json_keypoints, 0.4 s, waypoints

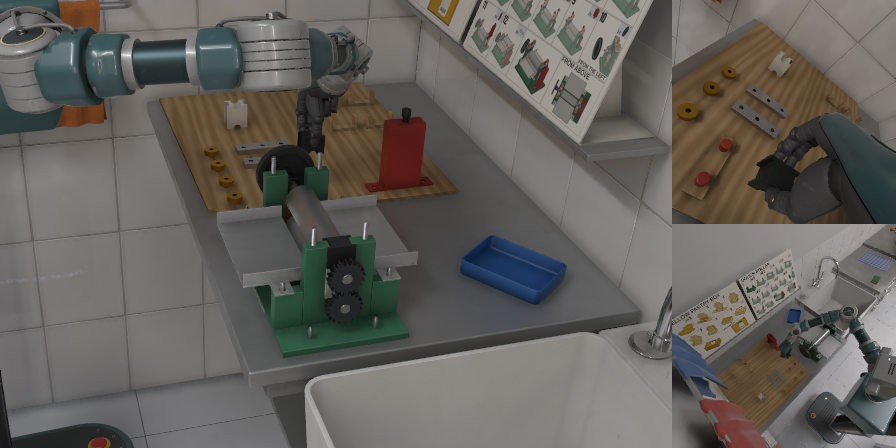R 549 19 980, -2 0 -100, 4 100 -1, 24, tips 15 26 124, 24 65 126, 6 66 125, -10 42 56, -22 42 51. Base. Camera -12 -1479 1739, 33 79 -51, 93 -35 6
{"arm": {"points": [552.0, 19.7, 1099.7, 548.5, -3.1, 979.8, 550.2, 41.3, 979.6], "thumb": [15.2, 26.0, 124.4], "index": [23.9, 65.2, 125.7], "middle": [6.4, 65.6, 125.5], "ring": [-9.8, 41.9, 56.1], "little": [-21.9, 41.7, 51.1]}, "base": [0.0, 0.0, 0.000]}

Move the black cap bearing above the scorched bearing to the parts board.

{"arm": {"points": [573.8, 69.0, 1034.7, 572.8, 53.7, 914.7, 574.2, 83.9, 914.7], "thumb": [17.0, 43.0, 119.9], "index": [22.5, 55.2, 122.9], "middle": [5.7, 57.8, 122.6], "ring": [-9.9, 42.1, 55.9], "little": [-21.6, 41.7, 51.0]}, "base": [-0.5, 0.2, 0.000]}
